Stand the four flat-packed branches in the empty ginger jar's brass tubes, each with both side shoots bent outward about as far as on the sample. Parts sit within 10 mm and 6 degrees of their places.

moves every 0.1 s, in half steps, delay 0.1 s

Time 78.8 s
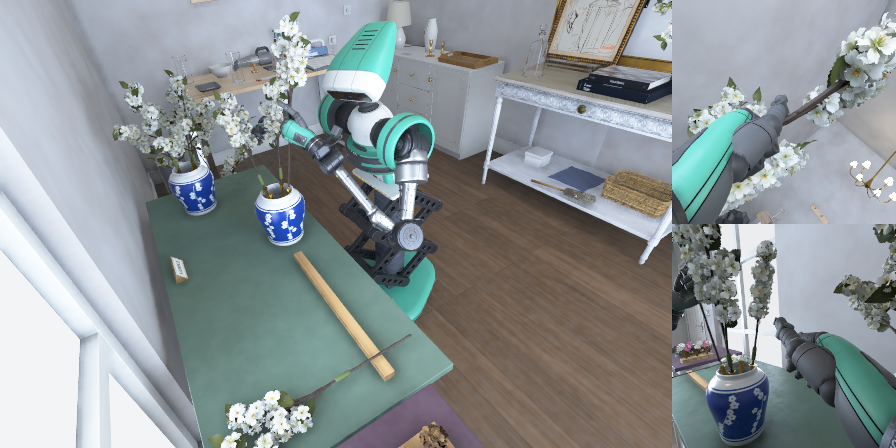C537 R416646581538549421446442438000t564596579i523564595m505566600r488562595l470556582e473689639 L455589520485460590589535531000t556401578i523450563m505456553r488457553l470452557e537680463

R493522505
R500504502
hold
hold
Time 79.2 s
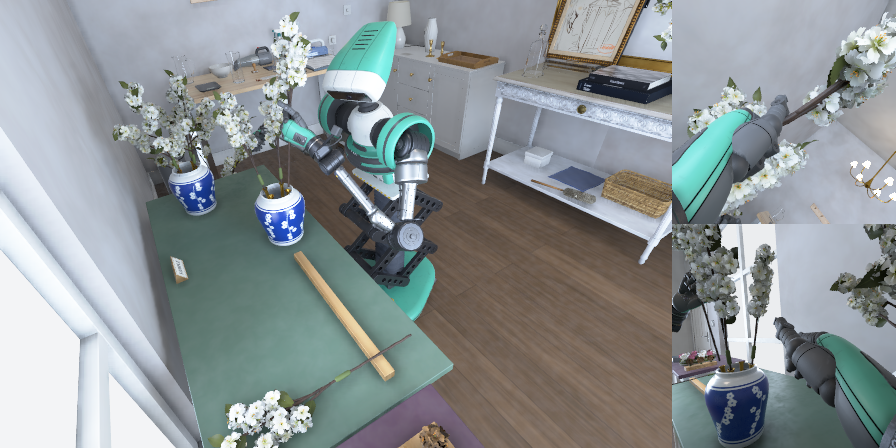C537 R415650582538545419448438441000t564596579i523564595m505566600r488562595l470556582e476691634 L455589520485460590589535531000t556401578i523450563m505456553r488457553l470452557e537680463

hold
L500502500
L498510500502500500500
L496518499
L496522499502502500500
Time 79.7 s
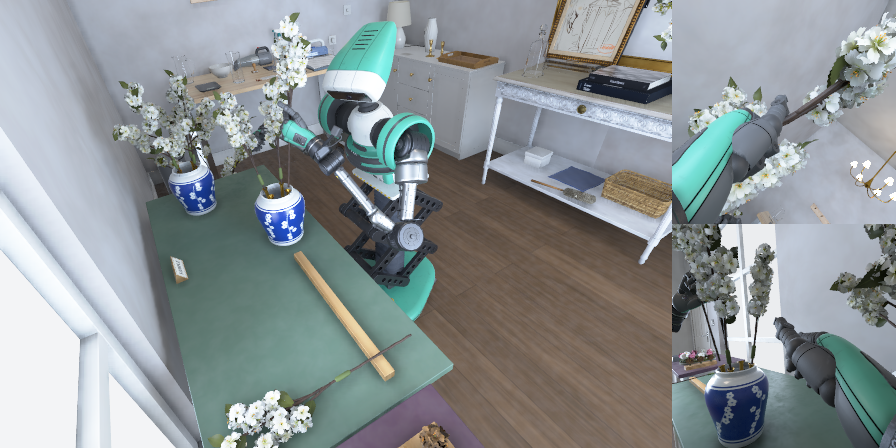C537 R415650582538545419448438441000t564596579i523564595m505566600r488562595l470556582e476691635 L455590520485459590588535531000t556401578i523450563m505456553r488457553l470452557e537681464

L496522499
L496522501500500500500
L495524503
L495532503
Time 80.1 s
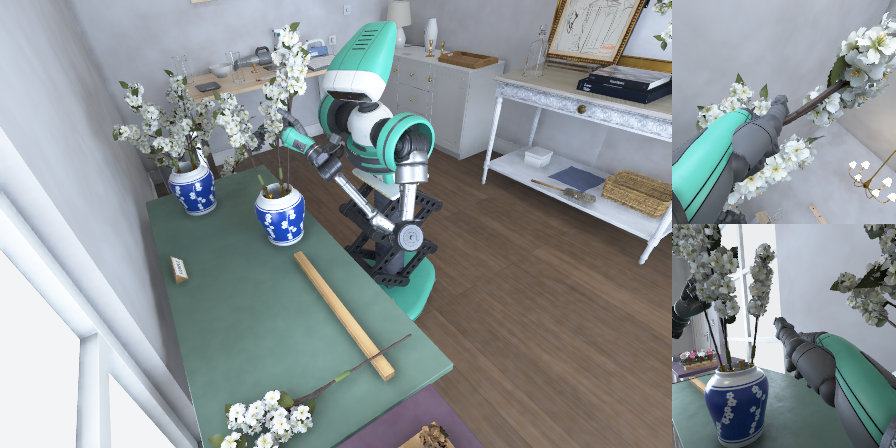C537 R415650582538545419448438441000t564596579i523564595m505566600r488562595l470556582e476691635 L454595519485458590589535531000t556401578i523450563m505456553r488457553l470452557e539685469

L491544502500500500500
R500500500 L489554502
L489560504
L489562504
